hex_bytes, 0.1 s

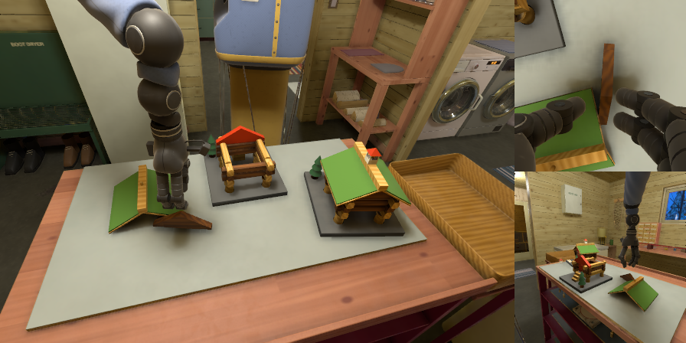R -171 484 465, 0 100 0, -2 0 -100, 32, tips 0 -28 177, 15 26 178, -15 27 178. Base. Camera 617, 3 65 76, 100 -5 0

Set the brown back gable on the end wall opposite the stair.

7EB8238668027FC810CA3800800800800800800800800800800800800
